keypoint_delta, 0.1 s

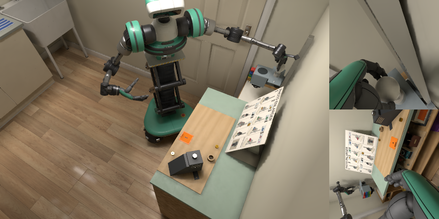R -179 961 868, 86 -16 49, 46 65 -60, 96, tips 15 -12 123, 21 106 124, 4 106 125, -13 107 122, -28 104 102. L 755 1048 1106, 11 99 -6, -63 2 -78, 50, tips 15 -15 124, 24 -81 125, 6 -79 126, -10 -40 66, -22 -39 59. Base. Camera 2064, -3 81 59, 100 4 0

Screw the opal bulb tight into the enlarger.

R500500500t500500500i500500500 L500500500511500513489500486t501483497i499509499m500509497r500500497l501499498 B500500500
